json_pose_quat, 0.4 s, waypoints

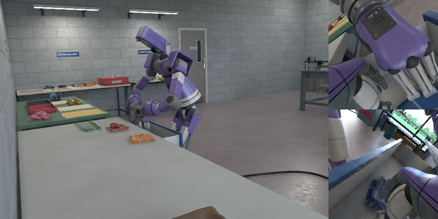R 262 -29 700, -1 4 -100, -17 99 4, 25, tips 15 27 125, 21 67 126, 4 67 125, -12 67 121. L 345 -15 699, -1 4 -100, -17 99 4, 26, tips 15 -26 124, 21 -67 125, 4 -67 125, -13 -68 121. Base. Camera 1135 1906 1257, -47 -86 -18, -87 48 -5
{"right": {"position": [0.262, -0.029, 0.700], "rotation": [0.001, 0.084, -0.996, -0.020], "gripper": 0.025, "thumb": [0.015, 0.027, 0.125], "index": [0.021, 0.067, 0.126], "middle": [0.004, 0.067, 0.125], "ring": [-0.012, 0.067, 0.121]}, "left": {"position": [0.345, -0.015, 0.699], "rotation": [0.002, 0.084, -0.996, -0.019], "gripper": 0.026, "thumb": [0.015, -0.026, 0.124], "index": [0.021, -0.067, 0.125], "middle": [0.004, -0.067, 0.125], "ring": [-0.013, -0.068, 0.121]}, "base": [0.000, 0.000, 0.000]}

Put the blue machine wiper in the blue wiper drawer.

{"right": {"position": [0.262, -0.029, 0.704], "rotation": [0.002, 0.084, -0.996, -0.020], "gripper": 0.026, "index": [0.021, 0.066, 0.125], "middle": [0.003, 0.067, 0.125], "ring": [-0.012, 0.067, 0.122]}, "left": {"position": [0.345, -0.015, 0.703], "thumb": [0.015, -0.027, 0.124], "middle": [0.005, -0.067, 0.126], "ring": [-0.013, -0.066, 0.121]}}
